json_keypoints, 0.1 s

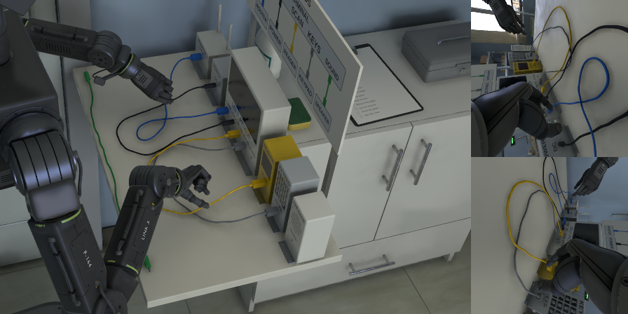R 442 -110 938, 61 -35 -71, 45 89 -6, 16, tips 13 19 105, 13 60 106, 5 36 62, -8 34 55, -18 33 48. L 489 239 938, 68 22 -70, -25 97 6, 17, tips 13 -19 104, 13 -60 105, 5 -37 62, -8 -34 55, -18 -33 49. Base. Camera -112 -1128 2263, 36 60 -72, 89 -44 9
{"right": {"points": [368.3, -67.4, 1022.4, 433.6, -126.0, 938.6, 449.8, -93.8, 936.5], "thumb": [12.9, 19.3, 104.6], "index": [13.1, 59.8, 105.8], "middle": [4.8, 36.0, 61.7], "ring": [-8.0, 34.1, 54.7], "little": [-17.7, 32.9, 48.4]}, "left": {"points": [407.7, 212.8, 1022.5, 484.5, 256.7, 939.4, 493.5, 221.3, 937.1], "thumb": [12.7, -19.1, 104.5], "index": [13.1, -60.1, 105.4], "middle": [5.2, -36.6, 62.0], "ring": [-8.2, -33.7, 55.1], "little": [-18.4, -33.3, 48.7]}, "base": [0.0, 0.0, 0.000]}

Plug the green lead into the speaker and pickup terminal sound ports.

{"right": {"points": [318.2, -69.0, 1020.6, 371.8, -139.1, 937.2, 394.0, -110.4, 935.2], "thumb": [13.4, 19.0, 104.8], "index": [13.0, 59.5, 105.8], "middle": [4.7, 36.1, 61.9], "ring": [-8.0, 34.1, 55.5], "little": [-17.4, 33.0, 49.6]}, "left": {"points": [373.7, 261.4, 1021.9, 442.7, 316.6, 938.7, 457.1, 283.2, 936.4], "thumb": [13.0, -18.8, 104.1], "index": [13.1, -60.6, 105.4], "middle": [5.7, -36.9, 61.5], "ring": [-8.2, -33.7, 54.5], "little": [-17.4, -33.3, 49.8]}, "base": [0.2, 0.0, 0.000]}
